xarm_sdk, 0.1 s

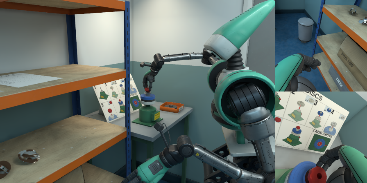R 505 -434 231, 1 1 -100, 60 -80 0, 36, tips 15 21 124, 24 72 125, 6 72 125, -10 43 56, -22 42 51. L 415 304 76, 53 -47 -71, -53 -83 16, 96, tips 15 12 123, 21 -106 124, 4 -106 125, -13 -107 122, -28 -104 102. Base. Camera 247 1007 569, 22 -95 -24, -97 -22 0
right.set_servo_cartesian([505.5, -434.3, 231.2, -179.8, -0.6, 37.1])
right.set_gripper_position(317)
right.move_thumb(15.0, 21.4, 124.1)
right.move_index(23.8, 72.2, 125.3)
right.move_middle(6.2, 72.2, 124.9)
right.move_ring(-9.8, 42.9, 55.9)
right.move_little(-21.8, 41.9, 50.5)
left.set_servo_cartesian([415.0, 304.0, 75.9, 167.5, -43.6, -24.1])
left.set_gripper_position(850)
left.move_thumb(15.0, 12.0, 123.1)
left.move_index(21.1, -105.7, 124.2)
left.move_middle(4.0, -106.2, 125.3)
left.move_ring(-12.6, -106.9, 121.5)
left.move_little(-28.2, -104.4, 102.2)
base.move(0.0, 0.0, 0.0)

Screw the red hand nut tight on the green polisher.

right.set_servo_cartesian([507.1, -436.4, 230.9, -180.1, 0.0, 10.4])
right.set_gripper_position(187)
right.move_thumb(18.1, 53.1, 114.0)
right.move_index(21.8, 57.5, 121.7)
right.move_middle(5.5, 58.5, 120.0)
right.move_ring(-10.0, 42.4, 56.2)
right.move_little(-21.4, 41.9, 50.4)
left.set_servo_cartesian([415.4, 303.6, 75.7, 167.5, -43.5, -24.1])
base.move(0.1, 0.0, 0.0)
